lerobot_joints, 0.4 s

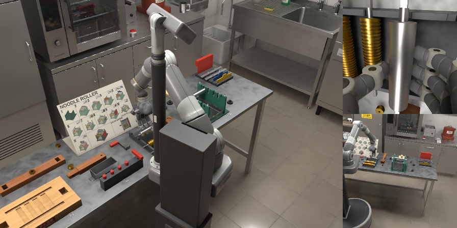R joints -75 44 -9 93 -15 68 -33, 269 484 926, -5 -25 -97, 18 95 -26, 30, tips 0 -27 175, 30 26 178, 0 26 178, -30 26 178. Torso joints 815. Base. Camera -876 -477 2115, 66 47 -59, 58 -81 1
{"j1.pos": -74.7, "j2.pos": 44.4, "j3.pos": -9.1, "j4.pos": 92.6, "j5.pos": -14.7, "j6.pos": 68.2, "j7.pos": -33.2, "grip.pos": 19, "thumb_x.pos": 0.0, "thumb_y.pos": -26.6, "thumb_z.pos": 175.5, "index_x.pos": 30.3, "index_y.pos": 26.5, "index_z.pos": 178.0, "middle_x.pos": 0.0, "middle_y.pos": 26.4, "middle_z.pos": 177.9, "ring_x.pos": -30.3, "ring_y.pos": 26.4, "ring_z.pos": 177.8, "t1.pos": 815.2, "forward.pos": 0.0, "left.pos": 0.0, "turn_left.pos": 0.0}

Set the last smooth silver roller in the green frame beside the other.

{"j1.pos": -74.1, "j2.pos": 42.3, "j3.pos": -10.7, "j4.pos": 94.6, "j5.pos": -12.3, "j6.pos": 65.4, "j7.pos": -28.3, "grip.pos": 10, "thumb_x.pos": 0.0, "thumb_y.pos": -3.5, "thumb_z.pos": 166.7, "index_x.pos": 30.3, "index_y.pos": 13.6, "index_z.pos": 174.5, "middle_x.pos": 0.0, "middle_y.pos": 13.6, "middle_z.pos": 174.5, "ring_x.pos": -30.3, "ring_y.pos": 13.4, "ring_z.pos": 173.9, "t1.pos": 815.5, "forward.pos": 0.0, "left.pos": 0.0, "turn_left.pos": 0.0}
